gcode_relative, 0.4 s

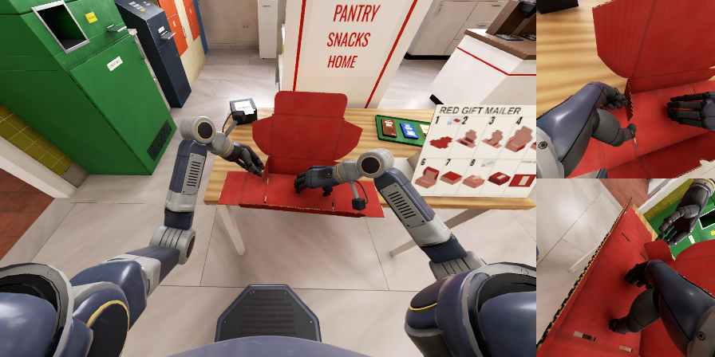R 456 -155 817, 21 -2 -98, 18 98 2, 77, tips 14 0 124, 20 93 125, 4 93 125, -13 94 122, -27 93 108. L 498 28 882, -40 -61 -68, -89 8 45, 41, tips 16 -29 123, 20 -84 127, 4 -86 125, -12 -91 122, -27 -91 109. Base. Head 0 52. Camera 106 0 1344, 61 0 -79, 0 -100 0

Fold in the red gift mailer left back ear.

T1 G91 G1 X0.0 Y0.0 Z0.0 A0.0 B0.0 C0.0 S75.9
T2 G91 G1 X12.0 Y-51.9 Z3.9 A0.7 B5.9 C-0.1 S64.4
T2 M100 (index) 0.5 2.0 -0.8
T2 M100 (middle) 0.0 -0.8 0.0
T2 M100 (ring) 0.0 0.1 0.0
T2 M100 (little) -0.6 2.3 0.2
